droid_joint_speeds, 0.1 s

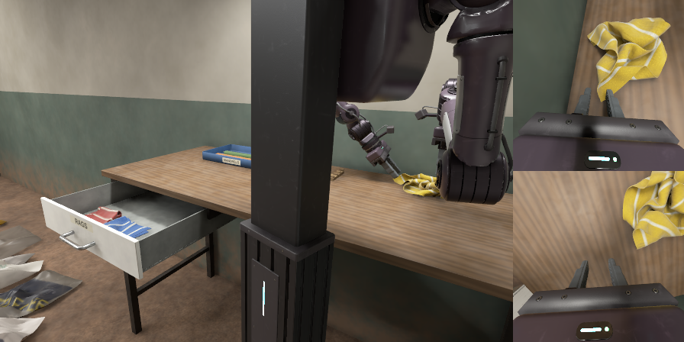R joints 0 5 -24 117 10 -115 -74, 397 -110 972, 0 0 -100, 100 -3 0, 37. L joints 69 41 -108 80 -15 7 48, 575 98 882, 34 -60 -73, -94 -27 -22, 27. Torso joints 848. Base. Camera -516 -378 1202, 62 73 -28, 76 -65 0

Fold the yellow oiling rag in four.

[0.00, 0.00, -0.01, 0.00, 0.00, 0.00, 0.01, 0.66, -0.05, -0.10, 0.01, -0.12, 0.02, 0.02, -0.01, 0.75, 0.000, 0.000, 0.000, 0.00]
